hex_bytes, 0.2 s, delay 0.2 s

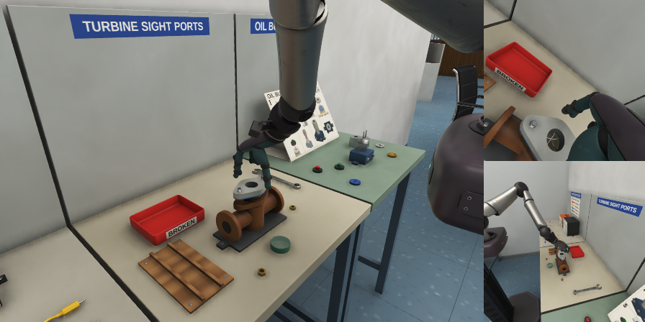R 21 350 690, 0 100 0, -73 0 69, 89, tips 15 -5 124, 23 97 127, 6 100 125, -10 40 66, -21 39 59. Base. Camera 505, -1 40 92, 100 1 0

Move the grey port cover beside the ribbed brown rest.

80080284F8008008002F98018387FE8008008008007E1800800800800800800800800800800
